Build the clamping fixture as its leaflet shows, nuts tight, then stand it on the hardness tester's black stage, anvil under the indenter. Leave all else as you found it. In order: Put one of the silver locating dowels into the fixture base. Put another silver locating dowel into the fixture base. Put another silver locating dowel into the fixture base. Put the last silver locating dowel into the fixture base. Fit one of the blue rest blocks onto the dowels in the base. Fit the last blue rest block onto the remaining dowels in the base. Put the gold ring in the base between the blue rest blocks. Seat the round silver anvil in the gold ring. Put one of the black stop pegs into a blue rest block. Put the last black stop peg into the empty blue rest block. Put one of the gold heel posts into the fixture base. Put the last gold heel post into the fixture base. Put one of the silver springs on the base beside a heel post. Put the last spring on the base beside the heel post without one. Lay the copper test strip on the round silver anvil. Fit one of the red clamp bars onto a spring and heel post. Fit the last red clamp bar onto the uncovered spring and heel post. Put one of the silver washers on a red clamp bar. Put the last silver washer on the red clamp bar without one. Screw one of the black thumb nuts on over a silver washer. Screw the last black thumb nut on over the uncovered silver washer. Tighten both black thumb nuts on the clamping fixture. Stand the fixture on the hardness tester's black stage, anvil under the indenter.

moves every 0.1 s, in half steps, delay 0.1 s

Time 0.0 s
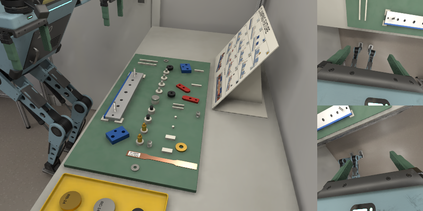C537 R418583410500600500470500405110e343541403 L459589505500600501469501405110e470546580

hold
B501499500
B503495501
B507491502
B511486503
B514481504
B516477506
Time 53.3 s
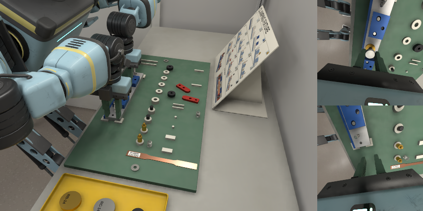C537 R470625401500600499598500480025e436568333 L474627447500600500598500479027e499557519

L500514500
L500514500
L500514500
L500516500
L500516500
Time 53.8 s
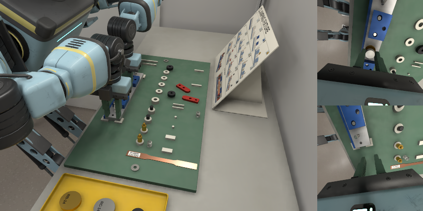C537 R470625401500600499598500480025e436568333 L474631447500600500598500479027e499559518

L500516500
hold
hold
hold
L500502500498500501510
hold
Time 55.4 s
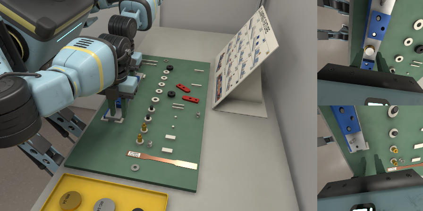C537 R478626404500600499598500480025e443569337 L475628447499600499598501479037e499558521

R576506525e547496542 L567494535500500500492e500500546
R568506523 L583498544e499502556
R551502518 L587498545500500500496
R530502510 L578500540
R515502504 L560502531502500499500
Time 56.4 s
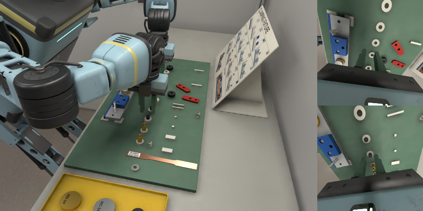C537 R496627410500600499598500480025e453569347 L503627461499600500598501479024e499561538

hold
hold
R500512500
R500524500
R500530500
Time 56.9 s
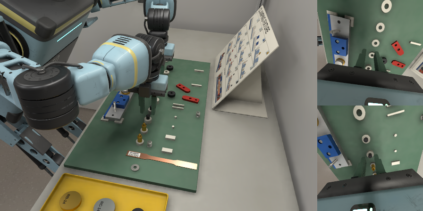C537 R496629410500600499598500480025e453570347 L503627461500600500598501479024e499561538

R500528500
R500516500
R500506500
hold
R500500500500500500475
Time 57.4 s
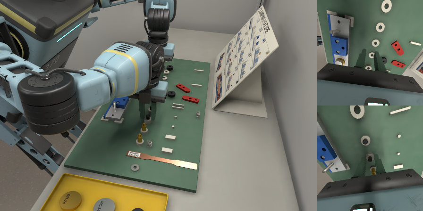C537 R496633410500600499598500480025e453572347 L503627461500600500598501479024e499561538

hold
hold
hold
R500496500
R500492500
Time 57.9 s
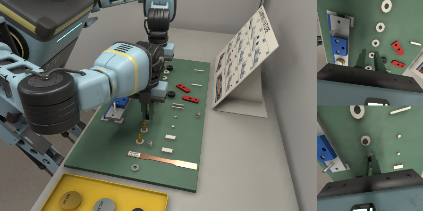C537 R496633410500600499598500480010e453572347 L503627461500600500598501479024e499561538

R500484500
R500474500
R499468502
R497466503
R486470513
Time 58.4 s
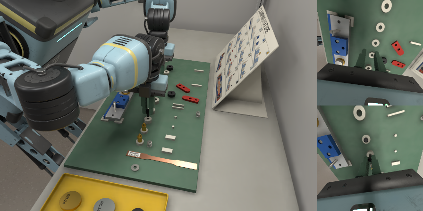C537 R496626410500600499598500480010e453569347 L503627461500600500598501479024e499561538

R468478526e502478509
R451484543
R437490557
R434496559
R440500552
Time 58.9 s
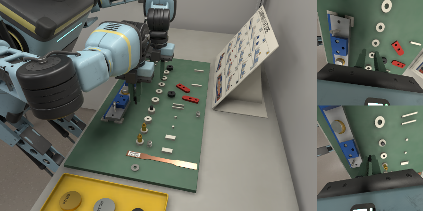C537 R483622422501600499598499480010e456565351 L503627461500600500598501479024e499561538

R454500539
R473500524
R486500513
hold
R498500501
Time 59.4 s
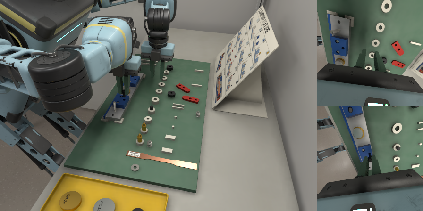C537 R475622428500600499598499480010e458565354 L503627461500600500598501479024e499561538

hold
hold
hold
R500508500
R499514502e501500502
R498514501
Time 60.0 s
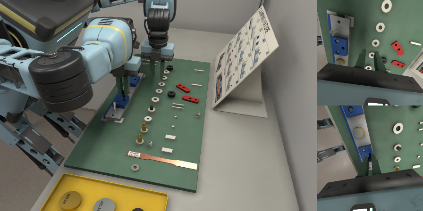C537 R475624429500600499598500480010e458565354 L503627461500600500598501479024e499561538

R498512499
R500516500
R500518500
R500518500
R500516500
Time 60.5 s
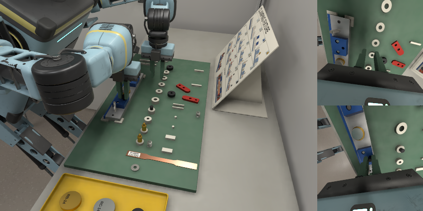C537 R475628429500600499598500480010e459567354 L503627461500600500598501479024e499561538

R500510500
hold
hold
R500504500499500502510
R500504500499500502509
hold
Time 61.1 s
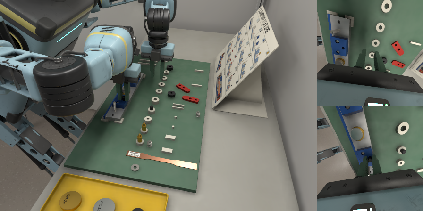C537 R475629429499600499598500480019e459568354 L503627461500600500598501479024e499561538

hold
R500496500
R500490500
R500484500 L500500494
R500478500 L500500485
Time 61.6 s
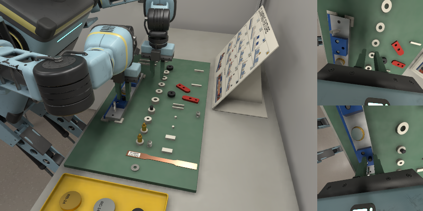C537 R475628429500600499598500480019e459567354 L503627461500600500598500479024e499561537

R501472498 L497500472
R500470492 L494502455
R499474475 L493504434e503498435
R497482449 L492504417e500496417
R496490422 L490504406
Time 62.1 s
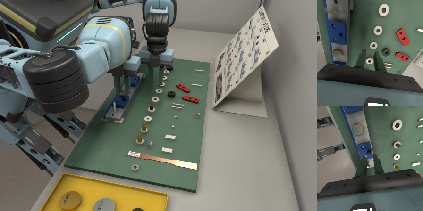C537 R475621423500600499598500480019e454564349 L502627446499600501598501479024e500561522

R496496401e427508424 L489504404
R494498395500500500503e415508423 L488504414
R494498395e413514431 L491504427
R494504409e425514448 L494502446
R498514433 L497500466
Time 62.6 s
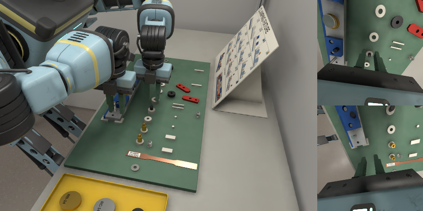C537 R473620396500600499598500480022e433567331 L499628425500600501598501479024e497563501

R499522458 L498502483
R500524484
R501520498 L501500498
hold
hold
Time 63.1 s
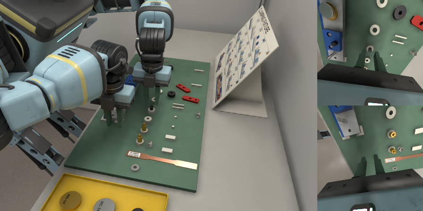C537 R473625391500600499598500480022e429570328 L499629423500600500598500479024e496564499

hold
L500512500
L500524500
L500530500
L500526500498500499476
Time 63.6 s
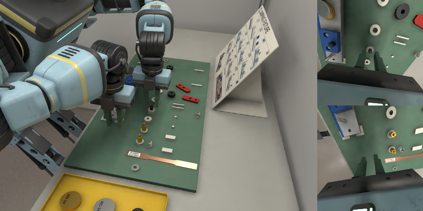C537 R473625391500600499598500480022e429570328 L499633422500600500598500479024e496566499

L500516500
hold
L500502500
L500500500
L500496500
L500488500
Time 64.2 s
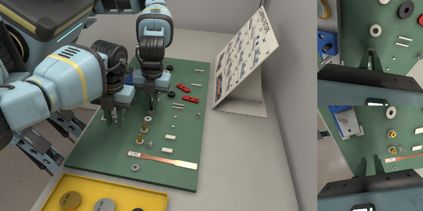C537 R473625391500600499598500480022e429570328 L499634422500600499598500479011e496567499

L500478500
R501500498501498498500 L499472502
R509500496501492498500 L499468504
R520500495500484500500 L495466511
R538500490499470502500 L487474532
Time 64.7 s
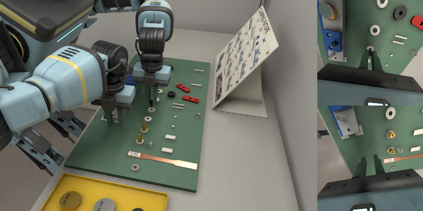C537 R475625390500600499599500486022e429570328 L498627424500600499598500479011e496563501

R554498486500456500503 L478482556
R562498484500450500500 L468488578
R558498485500450500500 L460494593501500502500
R542500489498462499500e518494511 L458498600e506482593
R527500493498478499500 L458498599e500482591
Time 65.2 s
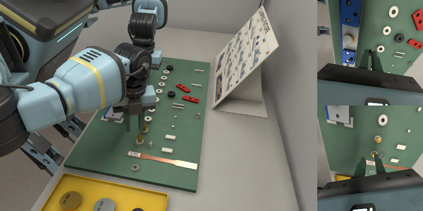C537 R489625386500600499596501527025e435571332 L490624445500600499598500479011e499558521

R514498495501490498500 L461500589
L467502574
L478500550
L488500528
L494502513
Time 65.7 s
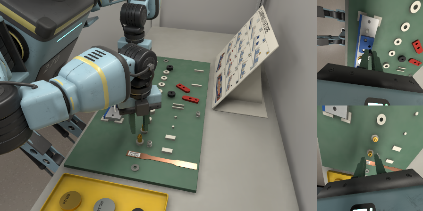C537 R491625386500600499595500531025e436571332 L482624462499600500598501479011e498557537

L498502506
hold
hold
hold
R502508501 L500506500
R501518502 L499512502
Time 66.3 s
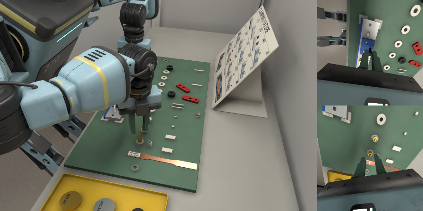C537 R491625385501600499595500531025e436571332 L482624463499600500598501479011e498557538

R499530502 L501514502
R500538500 L502512501
R500534500 L500514500
R500522500 L500518500
R500512500 L500524500
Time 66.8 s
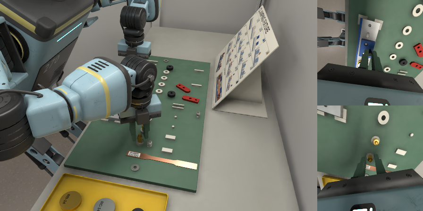C537 R491633386500600499595500531025e436575332 L482627463500600500598500479011e498559538

L499530502
L501528504
R502500501500500500474
hold
hold
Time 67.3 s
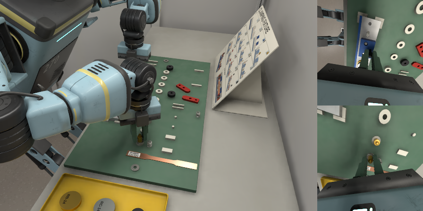C537 R491634386501600499595500531013e436575332 L482628462499600499598500479011e499560537

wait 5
R501500502
hold
hold
R502494501 L500510506
R502488501 L500502506
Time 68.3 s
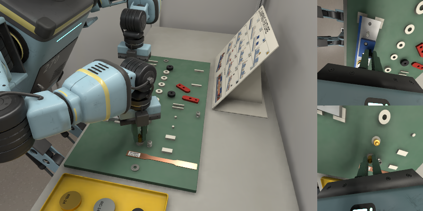C537 R491633386500600499595500531013e436575332 L482629463499600499598501479011e499560537

R502482501 L500490506e496486505
R501478502 L499478504
R496478505 L500476500
R492482508 L500482500
R482488520 L500490500
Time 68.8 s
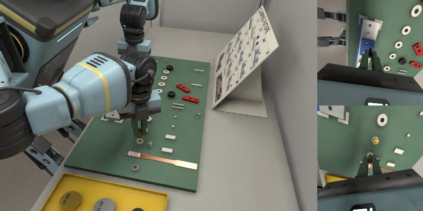C537 R491628387501600499595500531013e436573332 L482624463499600500598501479011e498557538

R470492535e507490506
R455494552e509486507
R445496564
R440498569499500502500
R440500569
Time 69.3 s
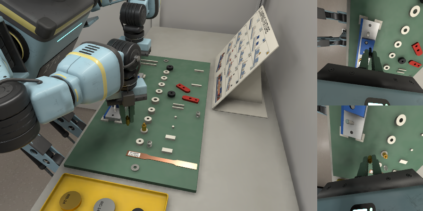C537 R478627401501600498595500531013e440570335 L482624463499600500598501479011e498556538

R449500559
R458500547
R473500532e517492513
R485500519e510492509
R493500509
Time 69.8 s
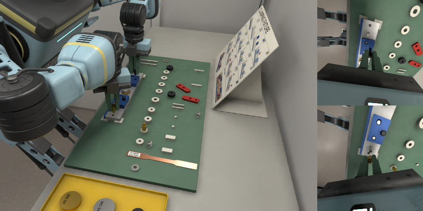C537 R468627412500600499595500531013e446569340 L482624463499600500598501479011e498556538

R497500503
hold
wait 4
R499500498
hold
hold
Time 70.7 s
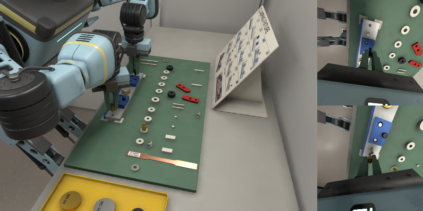C537 R468627412500600499595500531013e446569340 L482624463499600500598501479011e498556538

hold
L500502500491500502500
L501504498482500503500
L500506500474500505500
L500508500465500505500
L500508500469500506500
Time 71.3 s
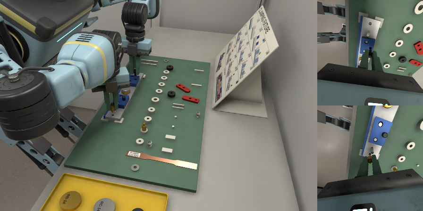C537 R468627412500600499595500531013e446569340 L482625463496599485598501479011e497562549

L500504500480500505500
L501502498489500501500
hold
hold
hold
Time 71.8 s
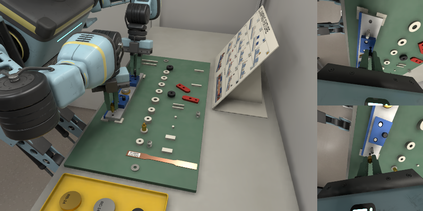C537 R468627413500600499595500531013e446569340 L482626463494596471598500479011e496566555

hold
L500504500
L500508500
L500510500
L500508500
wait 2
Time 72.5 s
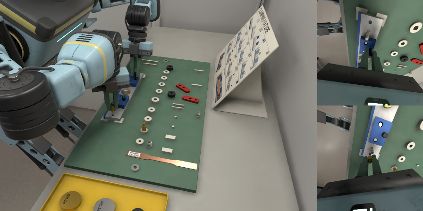C537 R468627413500600499595500531013e446569340 L482628463494596471598500479011e496567555

hold
L498504499
L498506499
L500510500
L500510500
L500510500
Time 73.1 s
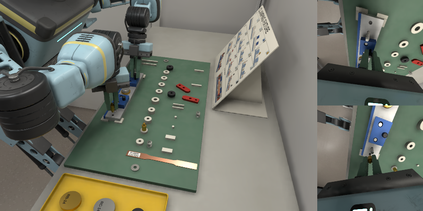C537 R468627413500600499595500531013e446569340 L482629463494596471598500479011e496568554

L500510500
hold
hold
L500504500499500502510
L500504500499500502509e500496500
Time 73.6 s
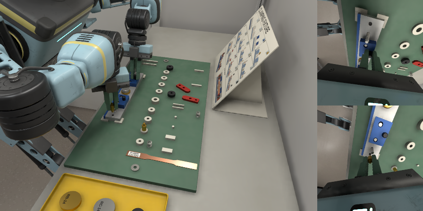C537 R468627413500600499595500531013e446569340 L482630463494596471598500479016e496569555

L498504499500500500500
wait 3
R500500500
hold
hold
R500508500502498501500 L498498499
R498516499 L498492499
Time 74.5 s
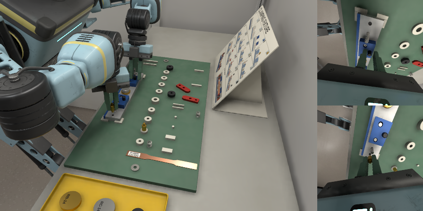C537 R468627413500600499595500531013e445569339 L482630463494596471598500479019e496568554

R498518499 L500480500
R499516502 L502472501
R499516502 L506474502500498500500
R500516500 L511480505501494502500
R500510500 L528488510505486504500
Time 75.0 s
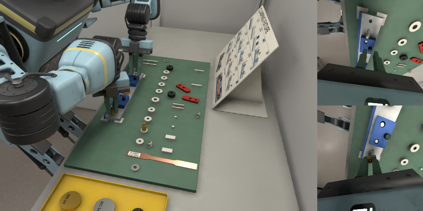C537 R468632413500600499595500532013e446572339 L482625463494596471598500480020e495565555

R500504500 L545492517509476505504
L566496524513466506500
L581498529514458508505e497490503
L591500531517454507500e499488496
L594500534519452505500e501486488
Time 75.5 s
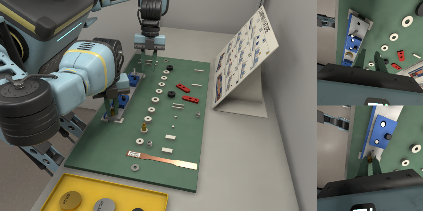C537 R468632413500600499595500532013e446572339 L499623469495598480599507510027e495563556

L596500535517450505500
L596498535516450502505
L589502533516454500500
L577502527515458498500
L563506521511466497500
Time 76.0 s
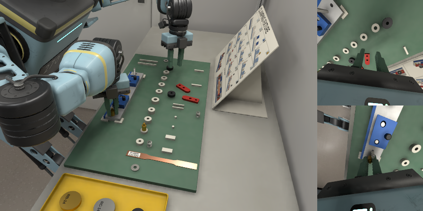C537 R468632413500600499595500532013e446573339 L524623478498600495584505554032e496562551

L543510516507478498500
L523516508504488499500
L508518502
L502512501
L500504500
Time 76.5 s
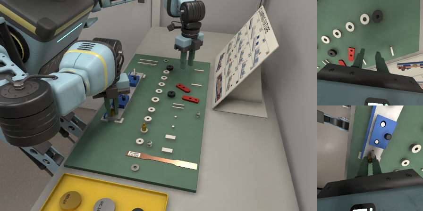C537 R468632413500600499595500532013e446573339 L532627481499600500575501566032e497563549

hold
hold
R500504500500500500510
R500504500500500500508
hold
hold
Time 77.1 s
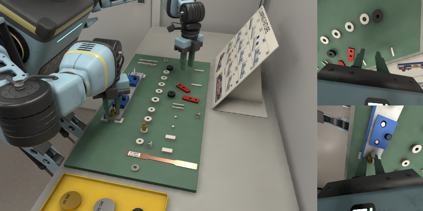C537 R468633413500600499595500532021e446573339 L532627481500600500575501566032e497563549

R500498500
R500488500
R501476498
R500462500
R502452501e494468500 Le500498500
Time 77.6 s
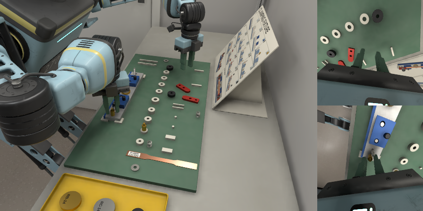C537 R468628413500600499595500532021e445570339 L532627481500600500575501566032e497563549

R505460497
R512474493
R527486485
R544492477500502500503
R561496467
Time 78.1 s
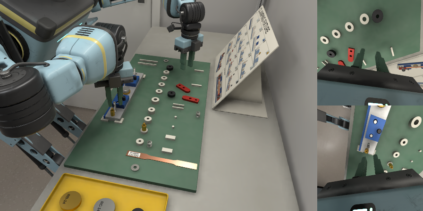C537 R473621409500600499595500532023e444567339 L532627481500600500575501566032e497563549

R574498458
R576500457e500500500
R569502461499500498500
R552508471
R534518480
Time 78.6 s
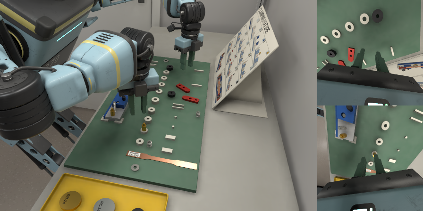C537 R491621399500600499595500531024e444568339 L532627481500600500575501566032e497563549

R519518491
R507516498
R500510500
R498506501
hold
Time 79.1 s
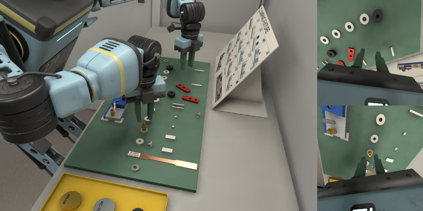C537 R494625398501600499595500531024e445570339 L532627481500600500575501566032e497563549

hold
R500500500
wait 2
R500508500
R500518500
R500530500
R500536500
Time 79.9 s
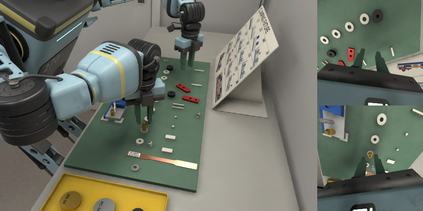C537 R494629398501600499595500531024e445572339 L532627481500600500575501566032e497563549

R500532500
R501522498
R500512500
hold
hold
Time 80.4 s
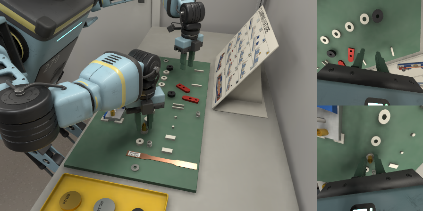C537 R494634398501600499595500531024e445575339 L532627481500600500575501566032e497563549

R500498500500500500476
hold
R500500500
hold
R500500500
R500496500
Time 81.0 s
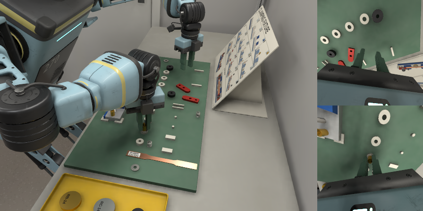C537 R494634398501600499595500531013e445575339 L532627481500600500575501566032e497563549

R500490500
R500482500
R500474500e498482499
R500466500e499476502
R499460502
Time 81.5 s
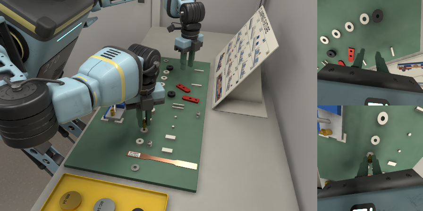C537 R494628398501600499595500531013e445571339 L532627481500600500575501566032e497563549

R497460518
R496462536
R491470562
R487478586
R486486598e551484557
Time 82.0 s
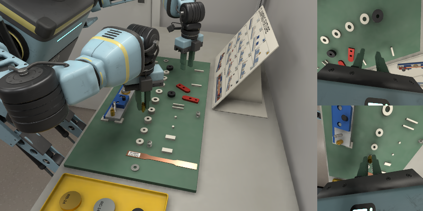C537 R492619411501600499595500531013e452567346 L532627481500600500575501566032e497563549

R485492602e550480566
R484496603e549488570
R484500603e548494575
R487498602e543492578
R485498602e538490581
